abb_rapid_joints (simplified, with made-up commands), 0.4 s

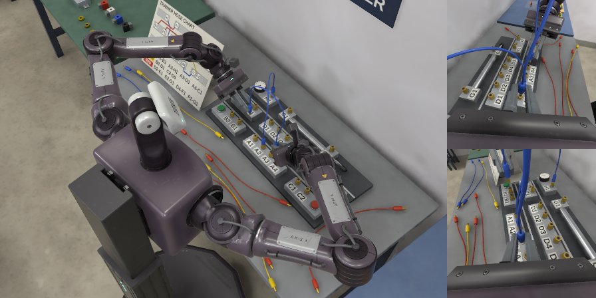R joints 111 69 -116 128 -30 12 83, 452 -75 134, 26 73 -63, 94 -34 0, 12. L joints 110 62 -109 110 -36 39 69, 482 83 182, 0 -81 -59, -100 0 0, 12. Torso joints 642. Base. Camera -275 -603 1333, 40 44 -80, 70 -71 -4
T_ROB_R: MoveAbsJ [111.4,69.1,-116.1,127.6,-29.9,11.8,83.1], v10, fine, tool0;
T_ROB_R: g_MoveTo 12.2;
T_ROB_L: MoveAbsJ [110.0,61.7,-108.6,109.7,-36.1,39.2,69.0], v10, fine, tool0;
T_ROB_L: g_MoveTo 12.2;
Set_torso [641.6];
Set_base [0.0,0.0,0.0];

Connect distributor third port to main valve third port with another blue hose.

T_ROB_R: MoveAbsJ [109.3,65.3,-116.3,126.1,-27.4,9.4,83.8], v60, fine, tool0;
T_ROB_R: g_MoveTo 0.2;
T_ROB_L: MoveAbsJ [101.7,50.1,-111.8,99.9,-27.2,35.3,67.7], v300, fine, tool0;
T_ROB_L: g_MoveTo 0.0;
Set_torso [640.6];
Set_base [0.1,0.0,0.0];
